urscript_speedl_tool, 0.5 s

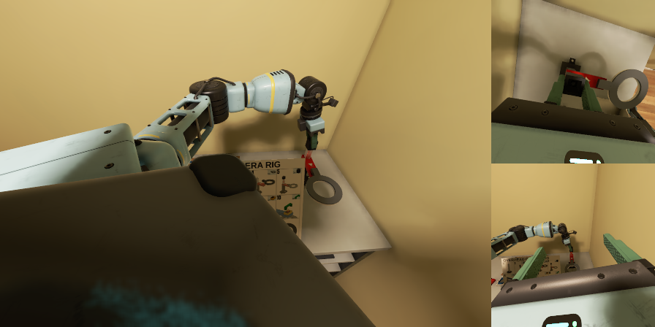R 297 28 33, -2 7 100, 98 -20 3, 110. L 261 382 527, 29 96 2, 9 0 -100, 31. Base. Head 57 43. Camera 1400, 0 69 73, 100 0 0

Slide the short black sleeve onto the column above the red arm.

speedl(in_tool([0.000, 0.000, 0.000, 0.00, 0.00, 0.00]), a=5) # right
rq_move(0) # right
speedl(in_tool([-0.020, 0.000, 0.069, 0.00, 0.00, 0.00]), a=5) # left
rq_move(255) # left
set_base([0.000, 0.000, 0.000])
set_head([0.00, 0.00])
